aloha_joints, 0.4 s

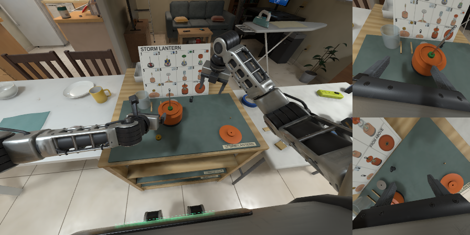R joints 54 25 -36 83 39 -108 -118, 557 -222 979, 21 -6 -98, -55 -84 -6, 82. L joints 57 37 -91 120 2 -73 -97, 469 66 926, 80 -18 -57, -22 -98 0, 108. Torso joints 459. Base. Head -6 51. Camera 116 -8 1327, 63 -7 -78, -11 -99 0
[0.995, 0.651, -1.587, 2.102, 0.028, -1.273, -1.689, 0.98, 0.948, 0.431, -0.622, 1.447, 0.679, -1.885, -2.062, 0.75, 0.459, 0.000, 0.000, 0.000, -0.107, 0.890]

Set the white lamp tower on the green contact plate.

[0.947, 0.940, -1.592, 2.165, -0.028, -1.088, -1.648, 0.46, 0.948, 0.431, -0.623, 1.447, 0.679, -1.886, -2.062, 0.75, 0.459, 0.000, 0.000, 0.000, -0.106, 0.890]
